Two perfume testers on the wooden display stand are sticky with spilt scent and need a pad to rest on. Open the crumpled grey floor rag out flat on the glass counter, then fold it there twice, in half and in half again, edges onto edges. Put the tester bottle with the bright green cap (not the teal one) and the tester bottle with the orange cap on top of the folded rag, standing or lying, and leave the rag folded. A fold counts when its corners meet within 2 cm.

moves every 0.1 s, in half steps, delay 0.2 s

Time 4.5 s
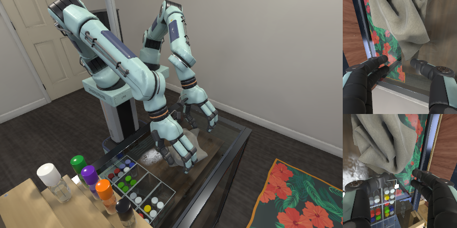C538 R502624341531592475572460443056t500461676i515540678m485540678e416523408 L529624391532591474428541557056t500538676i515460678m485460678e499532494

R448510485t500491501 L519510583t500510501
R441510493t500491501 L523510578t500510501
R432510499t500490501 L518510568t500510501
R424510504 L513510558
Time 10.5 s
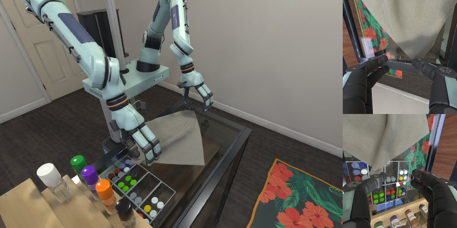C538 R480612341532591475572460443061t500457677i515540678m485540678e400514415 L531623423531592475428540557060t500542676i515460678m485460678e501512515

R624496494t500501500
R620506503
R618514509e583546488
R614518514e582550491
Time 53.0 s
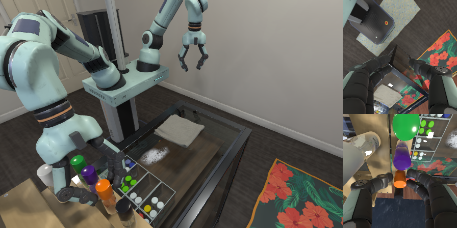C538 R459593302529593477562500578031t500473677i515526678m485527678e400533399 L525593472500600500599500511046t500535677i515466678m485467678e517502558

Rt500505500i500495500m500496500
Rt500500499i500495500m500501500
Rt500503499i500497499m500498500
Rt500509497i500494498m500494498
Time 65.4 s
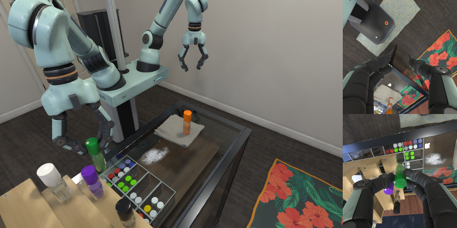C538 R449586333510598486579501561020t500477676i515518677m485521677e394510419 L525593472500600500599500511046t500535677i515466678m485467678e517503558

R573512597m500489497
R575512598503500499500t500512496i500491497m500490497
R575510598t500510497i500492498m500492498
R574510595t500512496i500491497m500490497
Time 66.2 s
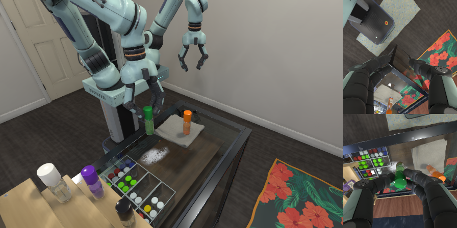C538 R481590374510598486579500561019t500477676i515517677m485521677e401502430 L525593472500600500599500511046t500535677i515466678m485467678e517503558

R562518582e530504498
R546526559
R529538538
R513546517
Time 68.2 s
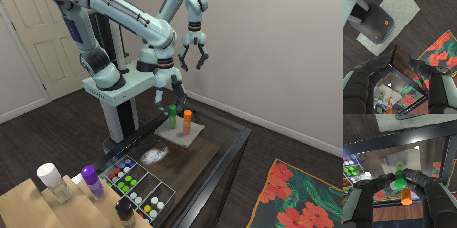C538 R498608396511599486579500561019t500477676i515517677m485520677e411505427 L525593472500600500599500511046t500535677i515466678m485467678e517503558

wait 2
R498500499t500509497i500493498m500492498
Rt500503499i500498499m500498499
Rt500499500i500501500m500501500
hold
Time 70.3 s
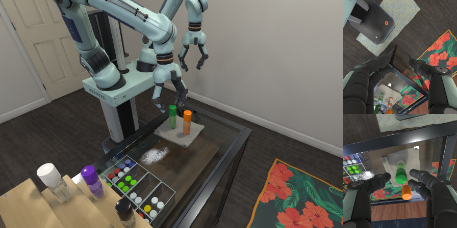C538 R496600396511598486579500561046t500465676i515534677m485533678e407503430 L525593472500600500599500511046t500535677i515466678m485467678e517503558

R397432478
R387434476
R389438479
R399444480i500500501
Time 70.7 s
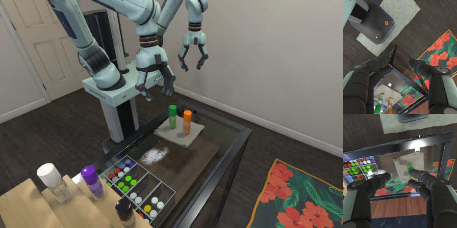C538 R479584392511598486579500561046t500465676i515534677m485533678e390496441 L525593472500600500599500511046t500535677i515466678m485467678e517503558

R423458483
R451472489
R477488494
hold
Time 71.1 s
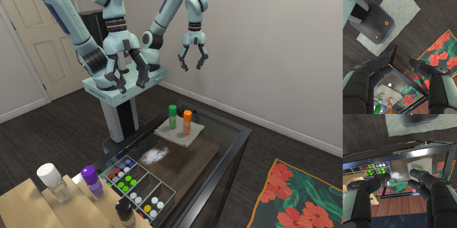C538 R460574388511598486579499561046t500465676i515534678m485533678e380493450 L525593472500600500599500511046t500535677i515466678m485467678e517503558

hold
hold
hold
hold
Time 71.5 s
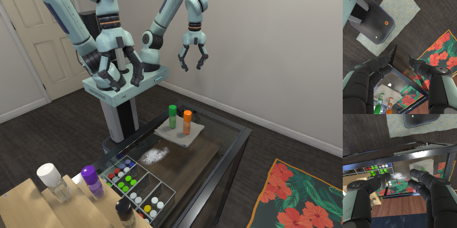C538 R458573388511599487579500561046t500465676i515534678m485533678e380493451 L525593472500600500599500511046t500535677i515466678m485467678e517503558

hold
hold
hold
hold
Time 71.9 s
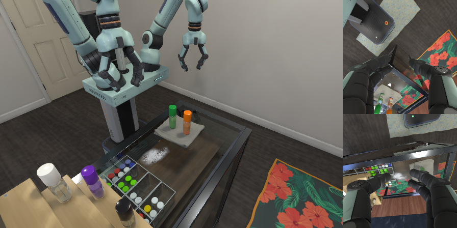C538 R458573388511599486579500561046t500465676i515534678m485533678e380493450 L525593472500600500599500511046t500535677i515466678m485467678e517503558

hold
hold
hold
hold
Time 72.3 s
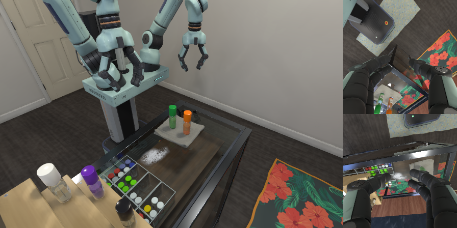C538 R458573388511599486579500561046t500465676i515534678m485533678e380493450 L525593472500600500599500511046t500535677i515466678m485467678e517503558

done
